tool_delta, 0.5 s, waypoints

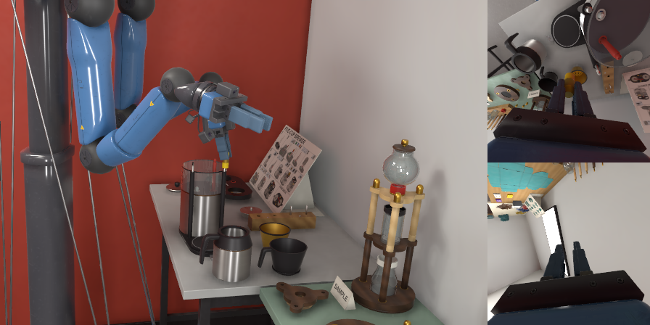R 51 235 1106, 81 21 -55, 56 0 83, 20. L -26 472 1713, 26 96 -7, 26 0 96, 18. Base. Camera 781, 2 28 96, 100 -7 0

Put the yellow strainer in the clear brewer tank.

R500500500 L584540484512500548482 B500500500
